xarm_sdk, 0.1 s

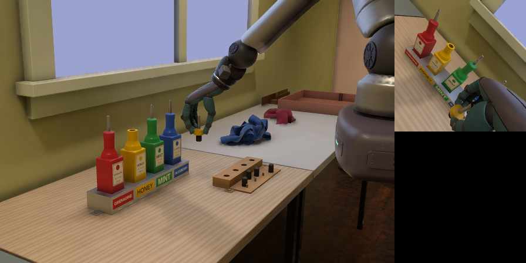R 508 -288 173, 0 0 -100, 100 2 0, 22, tips 15 28 124, 21 65 126, 4 65 125, -12 59 121, -28 61 109. Base. Camera 190 869 458, 26 -94 -24, -96 -27 1
arm.set_servo_cartesian([507.7, -288.2, 172.8, -179.8, 0.1, 91.0])
arm.set_gripper_position(192)
arm.move_thumb(14.9, 28.1, 124.3)
arm.move_index(20.9, 64.8, 125.5)
arm.move_middle(3.9, 64.8, 124.9)
arm.move_ring(-12.4, 59.2, 121.5)
arm.move_little(-27.8, 61.5, 109.1)
base.move(0.0, 0.0, 0.0)

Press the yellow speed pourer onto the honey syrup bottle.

arm.set_servo_cartesian([556.4, -255.3, 214.7, -179.9, 0.2, 89.0])
arm.set_gripper_position(62)
arm.move_thumb(16.0, 39.0, 121.4)
arm.move_index(20.3, 57.6, 123.5)
arm.move_middle(4.0, 61.5, 123.9)
arm.move_ring(-12.4, 59.3, 121.4)
arm.move_little(-26.9, 61.8, 109.1)
base.move(0.1, 0.0, 0.0)
